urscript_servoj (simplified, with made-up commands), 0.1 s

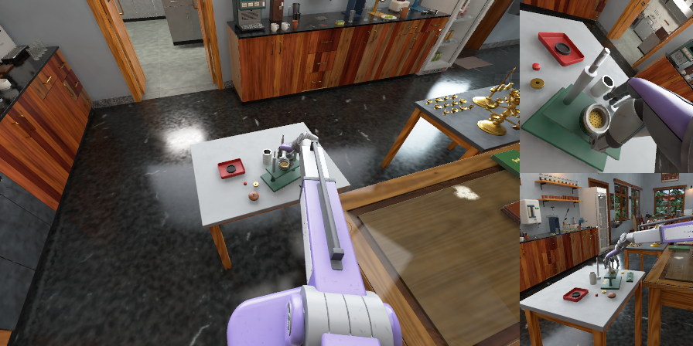R joints 17 80 171 28 -53 -50, 761 -135 130, 0 -1 -100, 93 37 -1, 69, tips 15 5 122, 24 89 123, 6 89 123, -8 31 77, -18 32 67. Torso joints 703. Base. Head -12 49. Camera 33 154 920, 64 -14 -76, -21 -98 0
servoj([0.2990, 1.3995, 0.171, 0.4814, -0.9292, -0.8807])
rq_move(66)
set_thumb([0.015, 0.005, 0.122])
set_index([0.024, 0.089, 0.123])
set_middle([0.006, 0.089, 0.123])
set_ring([-0.008, 0.031, 0.077])
set_little([-0.018, 0.032, 0.067])
set_torso([0.703])
set_base([0.000, 0.000, 0.0000])
set_head([-0.2131, 0.8547])

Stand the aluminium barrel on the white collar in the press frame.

servoj([0.2932, 1.4384, 0.172, 0.4660, -0.9617, -0.8526])
rq_move(86)
set_thumb([0.015, 0.013, 0.122])
set_index([0.023, 0.087, 0.124])
set_middle([0.006, 0.086, 0.123])
set_ring([-0.009, 0.031, 0.077])
set_little([-0.018, 0.033, 0.070])
set_base([0.000, 0.000, 0.0001])
